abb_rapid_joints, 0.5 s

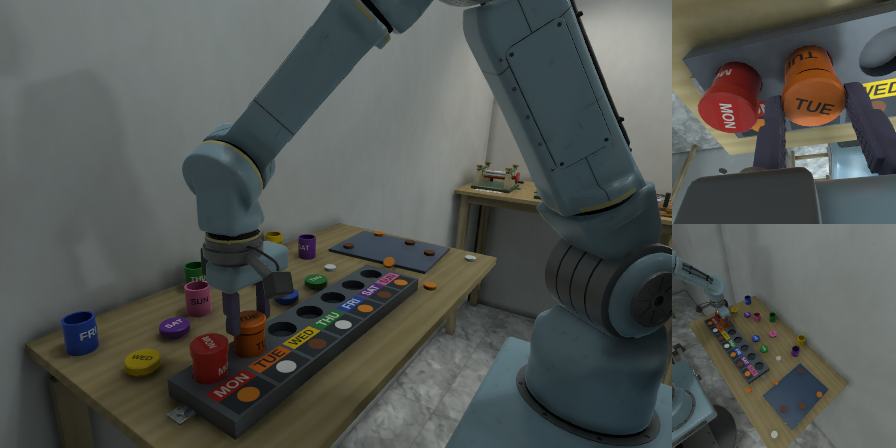R joints -48 28 -17 112 -1 48 12, 435 268 73, 0 0 -100, 0 -100 0, 41. Torso joints 482. Base. Camera 73 586 343, 54 -79 -28, -82 -57 3
MoveAbsJ [-48.4,28.2,-16.7,112.0,-0.9,48.0,12.1], vmax, fine, tool0;
g_MoveTo 41.3;
Set_torso [481.7];
Set_base [0.0,0.0,0.0];

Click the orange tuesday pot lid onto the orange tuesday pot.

MoveAbsJ [-48.2,28.7,-16.4,112.4,-0.5,46.9,12.2], vmax, fine, tool0;
g_MoveTo 32.6;
